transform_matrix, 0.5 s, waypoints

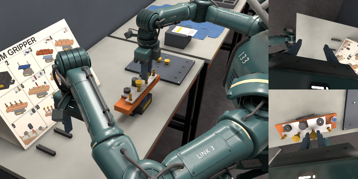R 437 -28 121, 0 0 -100, 0 -100 0, 24. L 435 362 171, 1 1 -100, 100 -2 1, 76. Base. Camera 76 758 699, 37 -71 -60, -89 -46 0
right matrix: 1.000 0.004 -0.002 0.437 0.004 -1.000 -0.003 -0.028 -0.002 0.003 -1.000 0.121; gripper: 0.024
left matrix: 0.020 1.000 0.011 0.435 1.000 -0.020 0.015 0.362 0.015 0.011 -1.000 0.171; gripper: 0.076
base: 0.000 0.000 0.000

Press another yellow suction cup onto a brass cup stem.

right matrix: 1.000 0.004 -0.002 0.438 0.004 -1.000 -0.001 -0.027 -0.002 0.001 -1.000 0.120; gripper: 0.039
left matrix: 0.020 1.000 0.014 0.435 1.000 -0.020 0.011 0.362 0.012 0.014 -1.000 0.171
